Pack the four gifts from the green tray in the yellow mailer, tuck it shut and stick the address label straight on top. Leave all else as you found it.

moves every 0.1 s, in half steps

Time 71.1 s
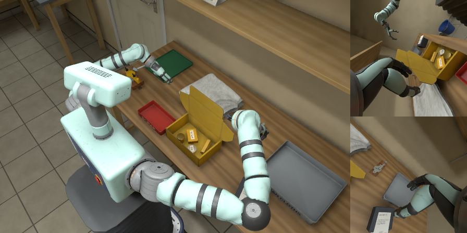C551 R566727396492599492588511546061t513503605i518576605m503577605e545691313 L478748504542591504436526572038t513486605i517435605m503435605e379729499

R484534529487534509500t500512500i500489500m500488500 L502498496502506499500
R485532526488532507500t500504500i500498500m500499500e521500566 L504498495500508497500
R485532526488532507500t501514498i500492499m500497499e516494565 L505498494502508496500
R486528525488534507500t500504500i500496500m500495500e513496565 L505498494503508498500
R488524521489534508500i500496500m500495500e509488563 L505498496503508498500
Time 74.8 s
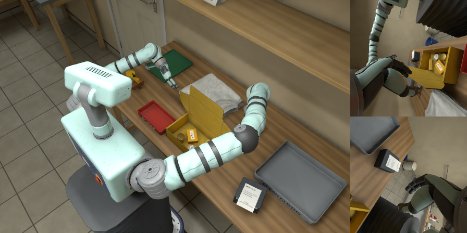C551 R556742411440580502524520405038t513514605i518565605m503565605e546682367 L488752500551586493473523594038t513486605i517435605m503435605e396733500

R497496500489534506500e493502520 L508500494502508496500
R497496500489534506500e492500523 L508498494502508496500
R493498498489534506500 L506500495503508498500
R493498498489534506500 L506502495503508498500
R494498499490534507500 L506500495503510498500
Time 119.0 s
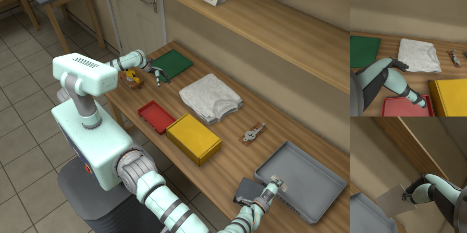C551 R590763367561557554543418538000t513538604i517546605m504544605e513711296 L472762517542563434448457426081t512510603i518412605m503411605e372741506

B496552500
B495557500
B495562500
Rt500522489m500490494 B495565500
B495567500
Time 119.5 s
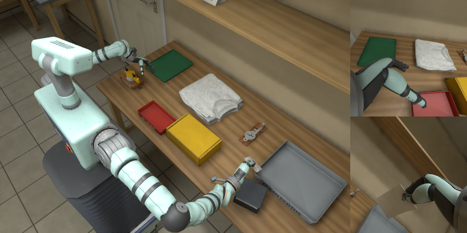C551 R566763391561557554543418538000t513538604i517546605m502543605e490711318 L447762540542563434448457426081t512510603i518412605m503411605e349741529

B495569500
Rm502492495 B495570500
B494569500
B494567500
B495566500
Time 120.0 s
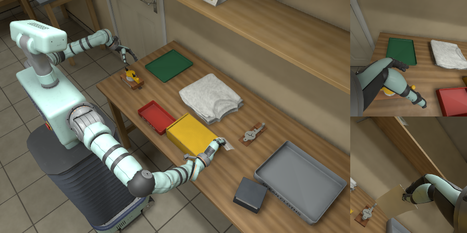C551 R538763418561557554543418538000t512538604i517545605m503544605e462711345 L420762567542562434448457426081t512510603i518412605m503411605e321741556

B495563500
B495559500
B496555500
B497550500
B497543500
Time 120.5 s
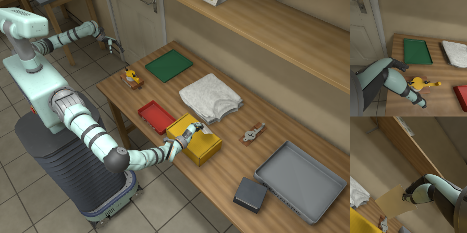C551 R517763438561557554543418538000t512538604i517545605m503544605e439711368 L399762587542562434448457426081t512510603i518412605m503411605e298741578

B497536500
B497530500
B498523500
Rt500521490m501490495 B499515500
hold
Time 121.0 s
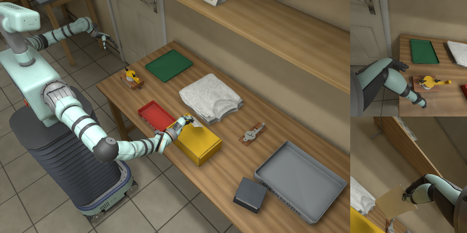C551 R506763449562557554543418538000t512537604i517545605m501543605e428711378 L388762598542562434448457426081t512510603i518412605m503411605e287741589

hold
hold
hold
hold
hold
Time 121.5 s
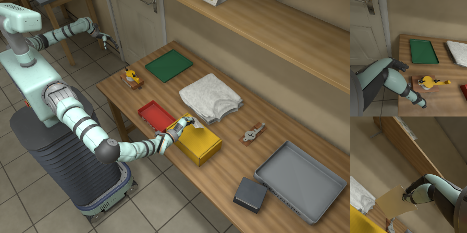C551 R507763448561557554543418538000t512537604i517545605m501543605e428711378 L389762597542563434448457426081t512510603i518412605m503411605e287741589

hold
hold
hold
R500518500
R500540503500502500500t499521490m503491495
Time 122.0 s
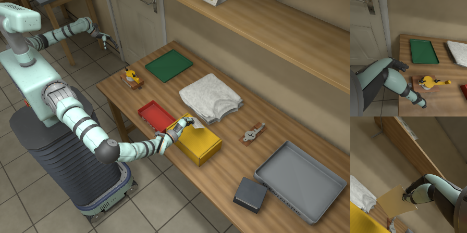C551 R507766448561558554543418538000t512537604i517545605m501543605e428713378 L388762598542563434448457426081t512510603i518412605m503411605e287741589

R501546504
R501544504
R497538502
R493530498
R490526493500502500500
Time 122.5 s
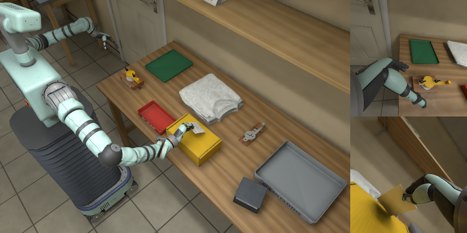C551 R507778449562557554543418538000t512537604i517545605m503543605e427724381 L389762598542562434448457426081t512510603i518412605m503411605e287741589

R487524489
R484522489
R486522488
R486526488
R487526489
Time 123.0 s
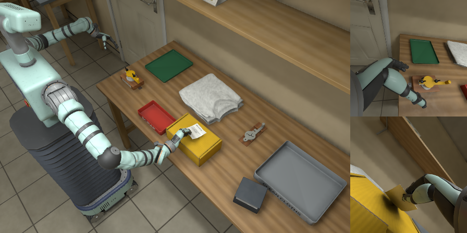C551 R503786446562557553544418537000t512537604i517545605m503543605e425729381 L388762598542562434448457426081t512510603i518412605m503411605e287741589

R490524493m501490494
R491524494
R494512495
R496502498
hold
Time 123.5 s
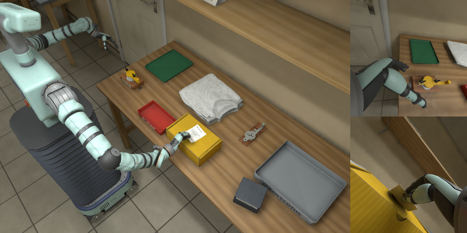C551 R502790445562557553544418537000t512537604i517545605m502543605e424733382 L388762598542562434448457426081t512510603i518412605m503411605e287741589

hold
hold
hold
R498496501
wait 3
R502480503
R506466505
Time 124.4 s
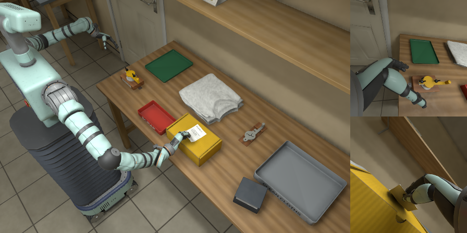C551 R503789445562558553544418538000t512537604i517545605m502543605e425732382 L388762598542562434448457426081t512510603i518412605m503411605e287741589

R506468505498496497500
R504478502494492495500
R500488497492488493500
R497498492491486492500
R494510489492490493500
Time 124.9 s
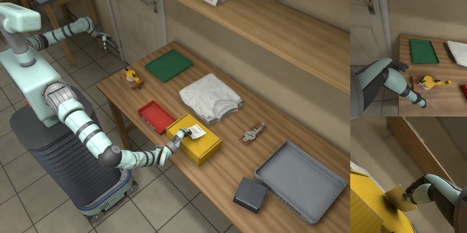C551 R504785445561558555536419546000t512537604i517545605m502543605e427728382 L388762598542562434448457426081t512510603i518412605m503411605e287741589

R493518488
R493522490
R494522492
R494514495
Rt498521490
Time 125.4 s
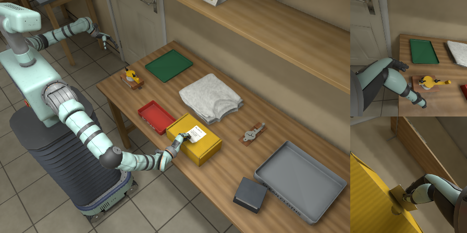C551 R503790443560558555534419547000t512537604i517545605m502543605e426731383 L388762598542563434448457426081t512510603i518412605m503411605e287741589

hold
hold
R507482510494500505500t499511496i500492497m502495497
R513470518485502513500t501500500i500501500m500499500
R513478518478504521500t500499500m500501500
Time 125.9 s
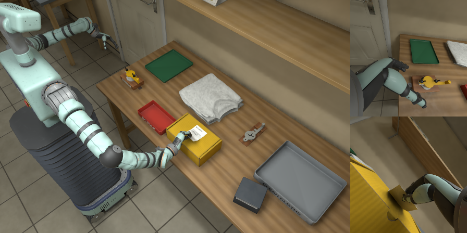C551 R504789444559561553537422550000t512536605i517545605m502543605e427727382 L388762597542563434448457426081t512510603i518412605m503411605e287741589

R509490513475504526500t500499500i500502500m499502500
R507496510474502532500t500498500i500502500m499502500
R505500506472502536500t500497500i500503500m499503500
R504502505472502536500t500490499i500508500m500508500
R504504505472502536500t501482499i500513500m501512500
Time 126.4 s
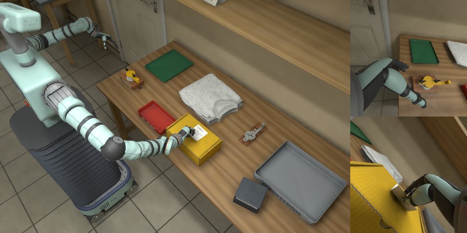C551 R506789447535588531559453566005t512532605i517550605m501548605e433715384 L388762597542563434448457426081t512510603i518412605m503411605e287741589

R502506503475502531500t501476498i501517500m501513500
R502504503479500525500t501474497i501516500m502516500
R500502503481500521500t500478496i501509500
R500502500481502521500t500485497i500503500
R497506500481502524500t500493498
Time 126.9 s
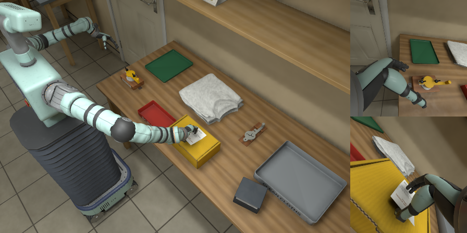C551 R507792447512599512568483572055t513501601i518569605m503568605e443701396 L389762598542563434448457426081t512510603i518412605m503411605e287741589

R497504500479500523500t500501501m500501500
R500500500480500520500t499509503e529464576
R500500500482500516500t499510503
R498504501483500515500t500509502
R498504501483500515500t500499501i500499500e517492560
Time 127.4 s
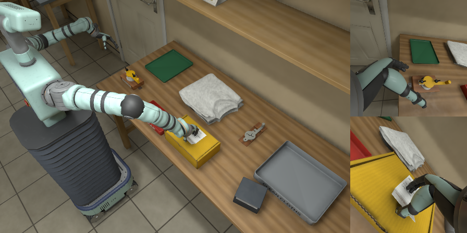C551 R507793446495600495569507572048t513508604i517569605m503568605e451691415 L388762598542563434448457426081t512510603i518412605m503411605e287741589

R497504500488500511500t500508500i500493499m500497499
Rt501517499i500488499m500494499
Rt501517498
R498504497498500501500t500510499i500496500m500498500
R496502498t500499500i500503501m500502501
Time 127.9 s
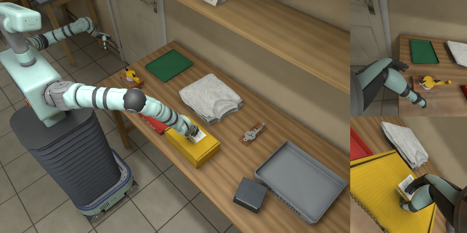C551 R507794446490599490568514572024t514523603i517558604m503563604e452691420 L388762598542562434448457426081t512510603i518412605m503411605e287741589

Rt499494501i500506501m500504501
Rt500493501i500506501
R492502496502500499500t500492501i500508501m500505501
R490502493t500487501i500515501m500511501
R487504489502500499500t500482501i500518501m500515501
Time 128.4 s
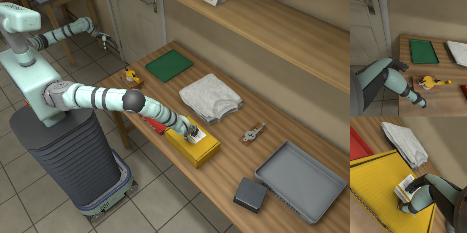C551 R506793446491599490568514572037t513515604i517562605m503567605e452690418 L388762598542562434448457426081t512510603i518412605m503411605e287741589

R486504488503500498500t500484500i500518500m500514501e491506467
R490506493i501518499m500512500
R496506498i501515497m500509499
R501494502504500499500i501511497m500508499
R502480503510500493500i500503499m500509500
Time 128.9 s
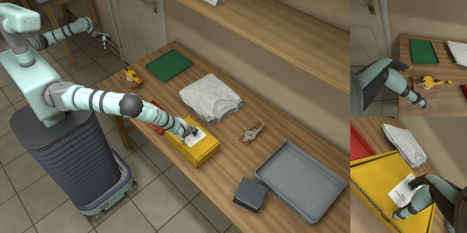C551 R504793444493600493569510572075t513497605i518587604m503583605e450690412 L388762598542562434448457426081t512510603i518412605m503411605e287741589

R505472506512500489500i500496501m500501500
R507474512510500490500i500494502m500496501
R504482509506500495500
R501492504503500498500m500497500
hold
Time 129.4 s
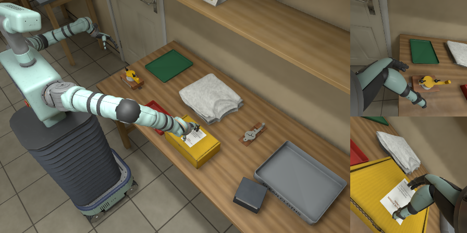C551 R507788446500600500569500572073t513497605i518582605m503583605e448690407 L388762597542563434448457426081t512510603i518412605m503411605e287741589

hold
hold
hold
hold
R494498499
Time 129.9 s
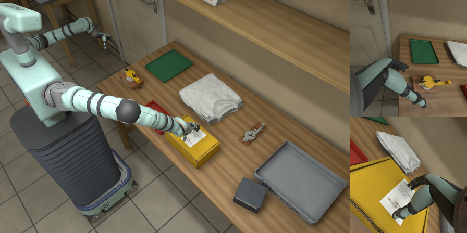C551 R507788447500600500569500572072t513497605i518582606m503582605e448691407 L388762597542563434448457426081t512510603i518412605m503411605e287741589

hold
hold
R511504504502508499500
R523510511502514499500
R522512509502512499500
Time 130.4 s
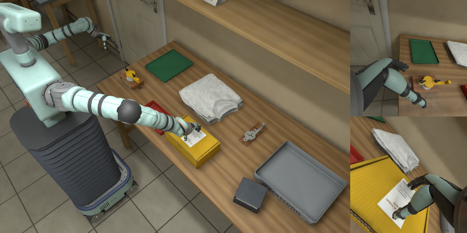C551 R508790447501600501572499569072t513497605i518582606m503582605e449693409 L388762598542563434448457426081t512510603i518412605m503411605e287741589

R515512507502510499500
R507512502500506497500
R500510500
R497510500
R497510500
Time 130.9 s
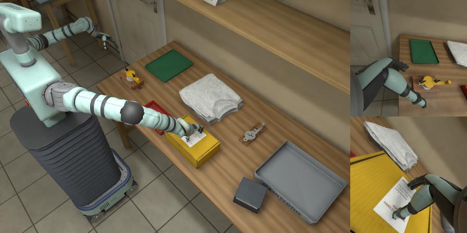C551 R512794449502600501576498565072t513497605i518582606m503581605e450697410 L388762597542563434448457426081t512510603i518412605m503411605e287741589

hold
hold
hold
R499480498
R498456497m501500502
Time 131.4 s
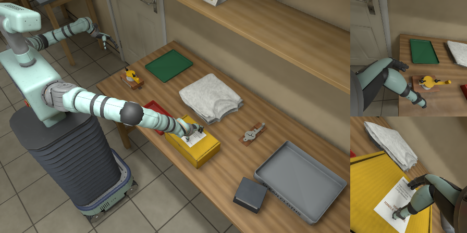C551 R512793449502600501576497565072t513497605i518582606m503582605e450696409 L388762598542562434448457426081t512510603i518412605m503411605e287741589

R500440493m500500501
R498434484
R501430464
R505430446
R510432436
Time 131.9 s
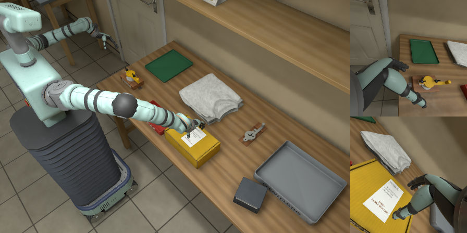C551 R512776441502600501576497565072t513497605i518582606m503582606e446682406 L388762598542562434448457426081t512510603i518412605m503411605e287741589

R509434431
R509436431
R508440437
R505452449
R501464464
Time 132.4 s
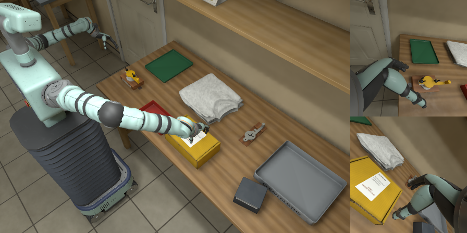C551 R515761425502600502576498565072t513497605i518582606m503582606e437679394 L388762597542562434448457426081t512510603i518412605m503411605e287741589

R500478483
hold
hold
hold
hold
